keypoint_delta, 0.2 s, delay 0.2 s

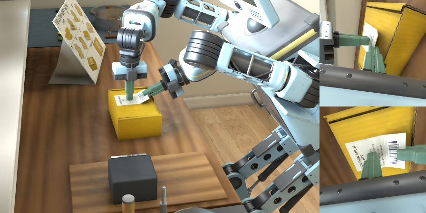R -88 730 1402, -2 100 -3, 97 3 25, 0. L -29 728 1418, -89 41 -21, 40 91 9, 0. Base. Camera 823, 1 48 88, 100 -2 0

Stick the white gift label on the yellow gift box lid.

R500510500502500501502500501 L500499500 B500500500
